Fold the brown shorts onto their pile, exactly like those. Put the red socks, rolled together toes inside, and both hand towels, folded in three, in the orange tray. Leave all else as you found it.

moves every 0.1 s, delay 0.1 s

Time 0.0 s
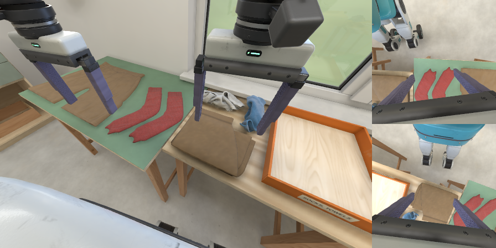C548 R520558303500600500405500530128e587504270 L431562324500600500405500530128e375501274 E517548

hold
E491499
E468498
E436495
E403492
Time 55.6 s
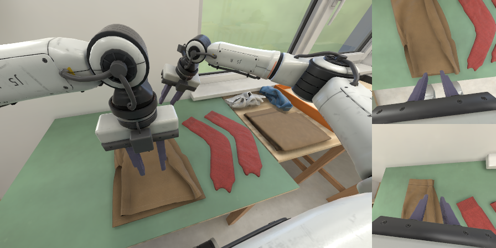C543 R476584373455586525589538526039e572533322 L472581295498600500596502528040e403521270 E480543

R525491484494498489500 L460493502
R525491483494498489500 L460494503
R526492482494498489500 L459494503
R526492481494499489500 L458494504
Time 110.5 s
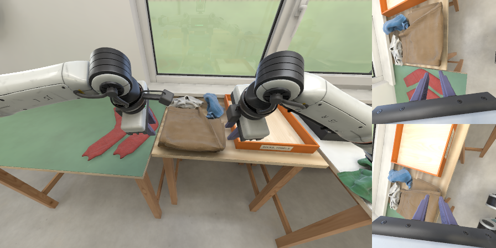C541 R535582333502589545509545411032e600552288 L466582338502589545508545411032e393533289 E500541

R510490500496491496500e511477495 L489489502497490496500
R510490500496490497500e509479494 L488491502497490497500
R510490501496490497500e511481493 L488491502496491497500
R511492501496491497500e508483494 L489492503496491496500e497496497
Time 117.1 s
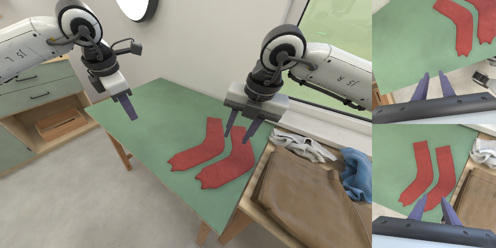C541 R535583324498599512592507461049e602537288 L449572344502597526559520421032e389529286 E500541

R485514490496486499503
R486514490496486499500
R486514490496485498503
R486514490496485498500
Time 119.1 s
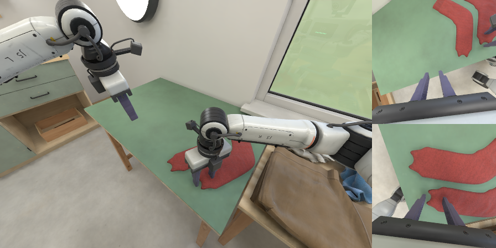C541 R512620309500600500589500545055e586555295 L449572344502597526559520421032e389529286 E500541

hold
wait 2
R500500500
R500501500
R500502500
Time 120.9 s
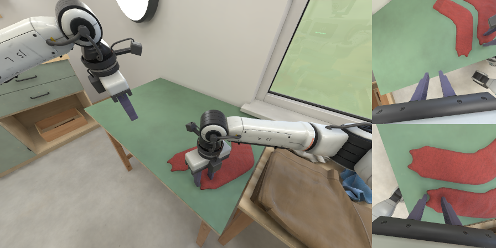C541 R513621310500600500589500545046e586555295 L449572344502597526559520421032e389529286 E500541

R503502501
R503502501500500500495
R503503501
R503503501499500500496
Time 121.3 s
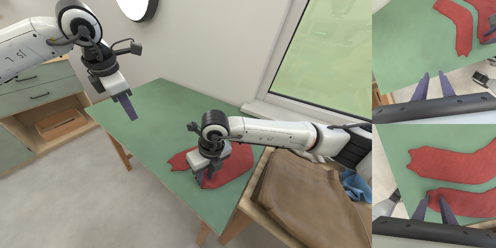C541 R514621310500600501589499545035e587555295 L449572344502597526559520421032e389529286 E500541

R503502501
R503502501500500501496
R504503501
R503503501499500500495
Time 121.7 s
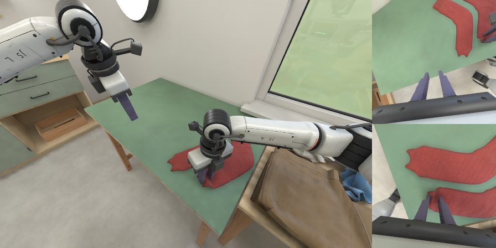C541 R515621311499600501589500545027e588555294 L449572344502597526559520421032e389529286 E500541

R503502501
R503502501500500500496
R504503502
R503503501500500500495
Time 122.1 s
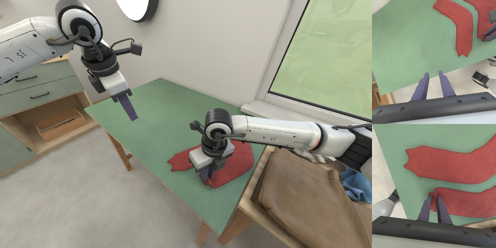C541 R516621311500600500589500546018e589555294 L449572344502597526559520421032e389529286 E500541

R503502501
R503503501499500500493
R504503501499500500494
R504502501500500500495
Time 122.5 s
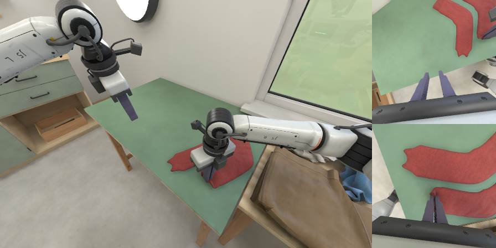C541 R516621312499600500589500546004e589555294 L449572344502597526559520421032e389529286 E500541

R504503502
R504503501
hold
hold
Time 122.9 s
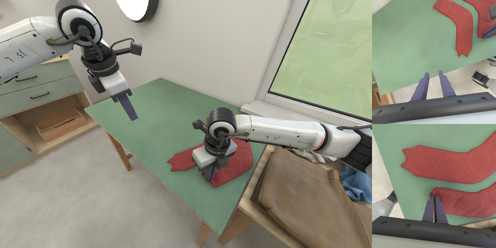C541 R518621312499600500589500546004e591555293 L449572344502597526559520421032e389529286 E500541

hold
hold
hold
R503496501
R504488501
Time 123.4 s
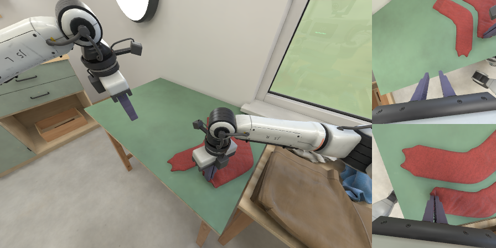C541 R518621312500600500589500546003e591555293 L449572344502597526559520421032e389529286 E500541

R505479503
R506472504499500499500
R508466508
R509463512
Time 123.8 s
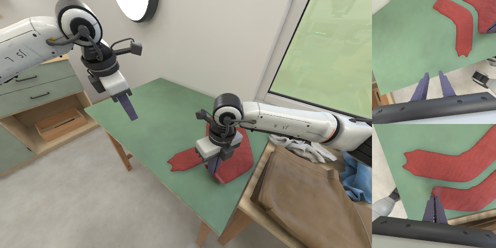C541 R520611314500600500589500545003e592551293 L449572344502597526559520421032e389529286 E500541

R511461516
R512461519
R513463522e501470500 Le500500500
R512465524e499467500
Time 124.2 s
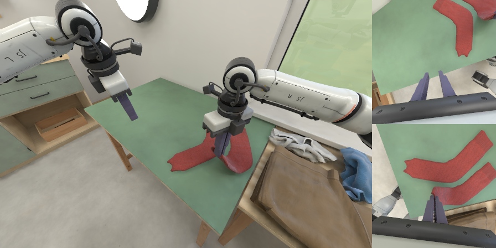C541 R525594321500600499589500546003e593542293 L449572344502597526559520421032e389529286 E500541

R509467524e496469500
R506470525e492473501
R501472529e484479505
R495474531e478478506
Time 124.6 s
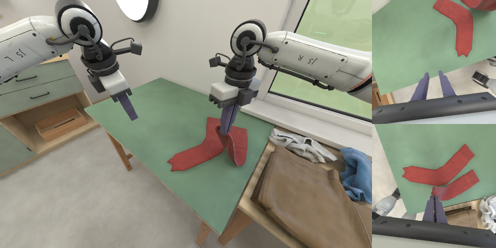C541 R529579333500600499589500545003e591529294 L449572344502597526559520421032e389529286 E500541

R491479530e473479507
R489483528
R491489522
R493492516
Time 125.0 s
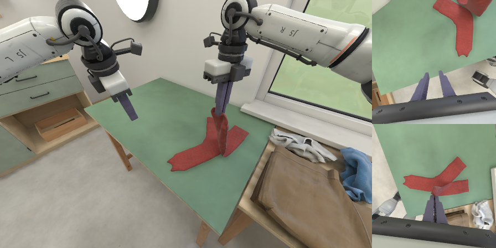C541 R525570345500600499589500546003e580521297 L449572344502597526559520421032e389529286 E500541

R496496509
hold
hold
hold
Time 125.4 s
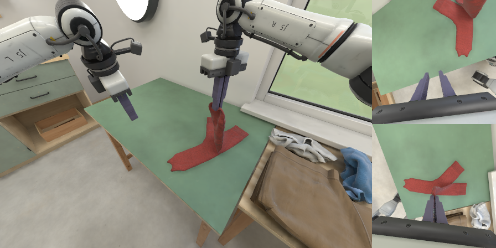C541 R523569348500600499589500546003e575519298 L449572344502597526559520421032e389529286 E500541

hold
hold
R498504497
R495507495
R492511493
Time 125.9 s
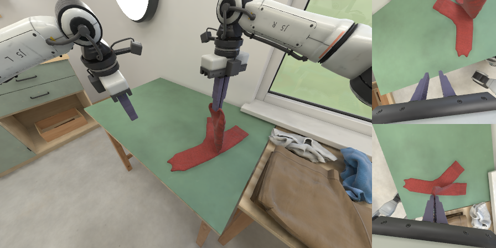C541 R523570348500600499589500546003e576520298 L449572344502597526559520421032e389529286 E500541

R489515491
R486519489
R483521488
R482522488
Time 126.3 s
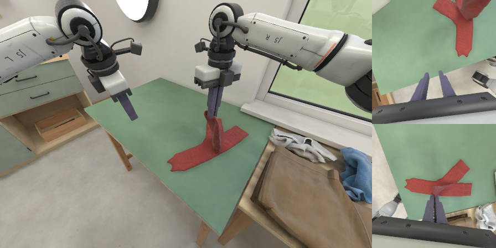C541 R519576344501600500589500545003e576523298 L449572344502597526559520421032e389529286 E500541

R482522489501500500500
R481523489
R481522490
R481523490
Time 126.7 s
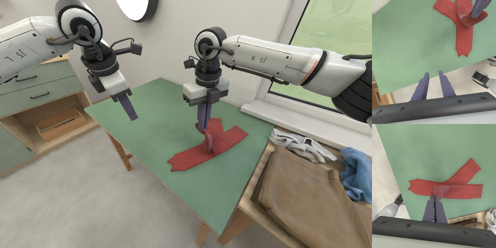C541 R509587338501600500589499545003e572528300 L449572344502597526559520421032e389529286 E500541

R481523491
R481523492
R482523492
R483525491
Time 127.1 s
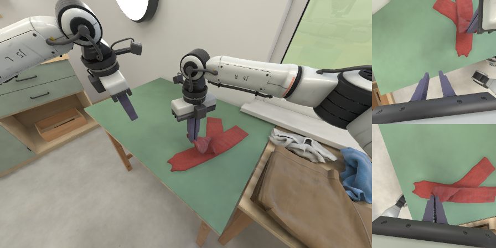C541 R501597335501600500589499545003e567533302 L449572344502597526559520421032e389529286 E500541

R484525491
R484526492
R486526494
R489524495
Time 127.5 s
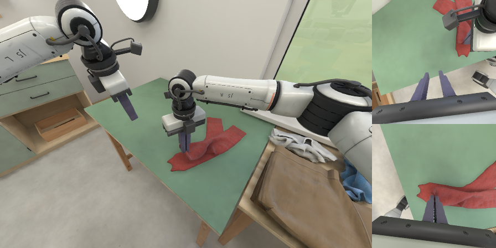C541 R495607331501600500589499545003e563537302 L449572344502597526559520421032e389529286 E500541

R492519496
R494515496
R497511498
R498506499
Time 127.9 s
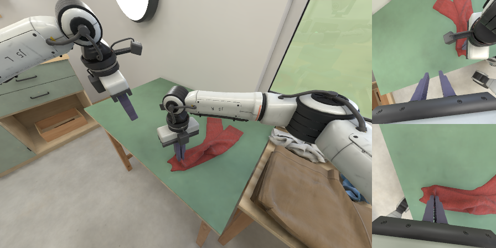C541 R491616329501600500589499546003e560542302 L449572344502597526559520421032e389529286 E500541

R499502500
hold
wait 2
R500499500500500500510
R500498500499500501513
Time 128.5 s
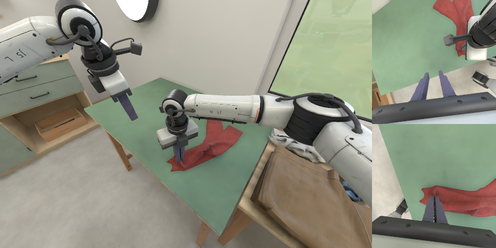C541 R490618329501600500589499545003e560543302 L449572344502597526559520421032e389529286 E500541

hold
R499499500500500500529
R495499498
R492499495500500500516
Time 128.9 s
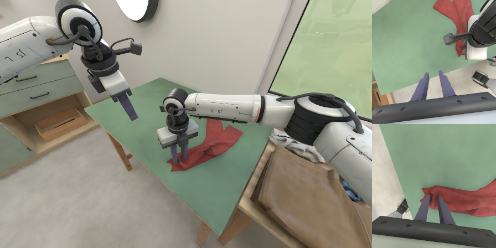C541 R490617329500600500589500545032e559543302 L449572344502597526559520421032e389529286 E500541

R490499494
R489500494500500500508
R492501496
R496502498
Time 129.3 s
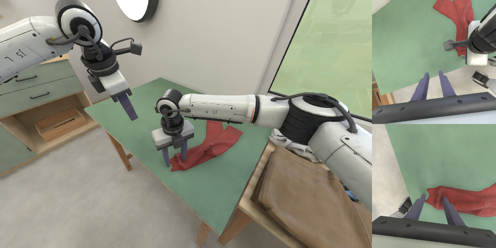C541 R486617327500600500589500545056e556543302 L449572344502597526559520421032e389529286 E500541

R498503500
R499504500
R500504500
R501504500
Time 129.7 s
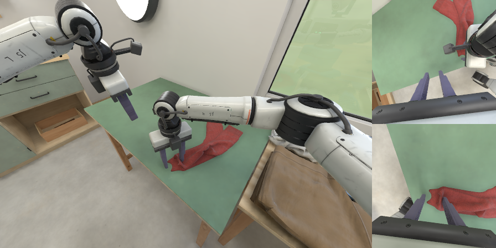C541 R484618326500600500589500545056e555544302 L449572344502597526559520421032e389529286 E500541

hold
hold
hold
R500501500
R500502500
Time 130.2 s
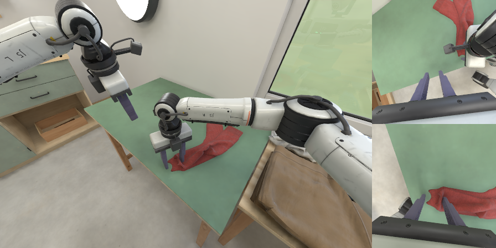C541 R485619326500600500589500545056e555544302 L449572344502597526559520421032e389529286 E500541

R500502500
R500502499
R500503500
R500502500
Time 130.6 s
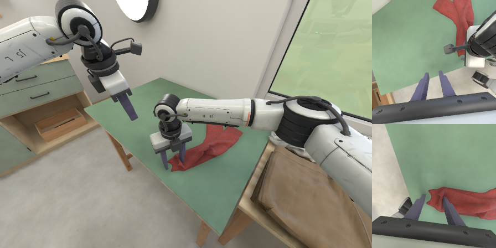C541 R485620326500600500589500545056e555544302 L449572344502597526559520421032e389529286 E500541

R500502500
R500502500
R500502500500500500495
R500503500
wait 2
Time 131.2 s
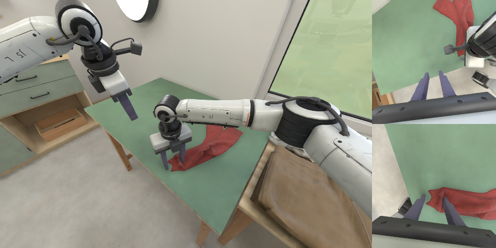C541 R485621326500600500589500545056e555545302 L449572344502597526559520421032e389529286 E500541

hold
R499503499
R500503500499500501495
R501503500
R502503501500500501496
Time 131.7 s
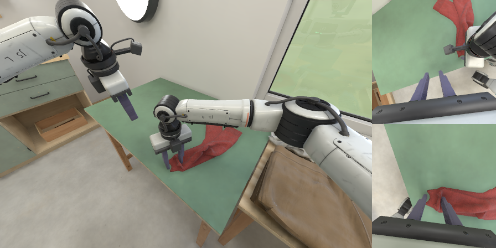C541 R485621326500600500589500545046e555545302 L449572344502597526559520421032e389529286 E500541

R502504501
R502504501499500500495
R503503501499500500500
R503504501500500501495
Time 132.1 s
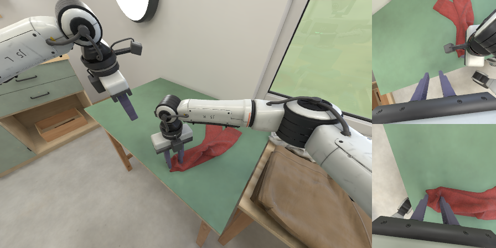C541 R486621327500600500589500545037e556545302 L449572344502597526559520421032e389529286 E500541

R504504502
R503504501499500500495
R504504502
R503504501500500500496
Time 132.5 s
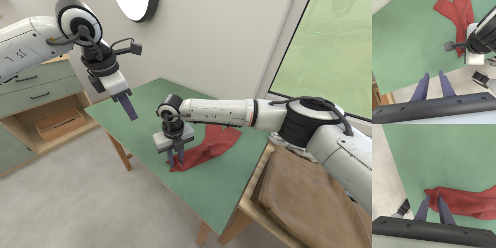C541 R487621327500600500589500545027e557545302 L449572344502597526559520421032e389529286 E500541

R504503501500500500500
R503503501499500500495
R504504502
R503504501500500500495
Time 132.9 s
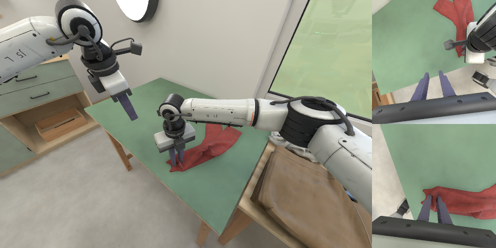C541 R488621328500600500589500545018e558545302 L449572344502597526559520421032e389529286 E500541

R504503502
R503504501500500500494
R504504502500500500494
R503504501
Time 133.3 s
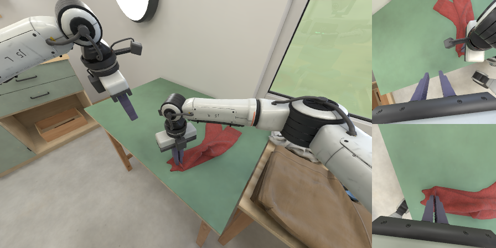C541 R489621328500600500589500545004e559544302 L449572344502597526559520421032e389529286 E500541

R504504502499500500495
R504504502
hold
hold
